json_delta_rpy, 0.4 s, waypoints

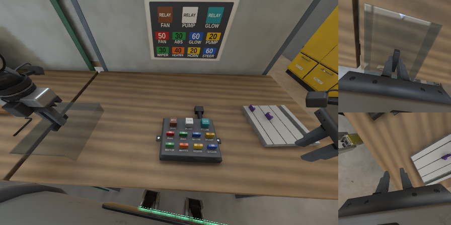R 281 -310 144, 0 0 -100, 99 -15 0, 29. L 274 406 120, 0 0 -100, 10 -99 0, 13. Base. Head 9 50. Camera 116 12 419, 64 10 -76, 16 -99 0

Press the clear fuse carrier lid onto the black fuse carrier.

{"right": {"position": {"x": 0.1, "y": -0.2, "z": -0.2}, "rotation": {"roll": 0.0, "pitch": 0.2, "yaw": 0.6}}, "left": {"position": {"x": 34.1, "y": -63.5, "z": 30.6}, "rotation": {"roll": 0.1, "pitch": 0.0, "yaw": -12.4}, "grip": 0.00}, "base": {"forward": -0.1, "left": 0.0, "turn_left": 0.0}, "head": {"pan": -0.1, "tilt": 0.0}}
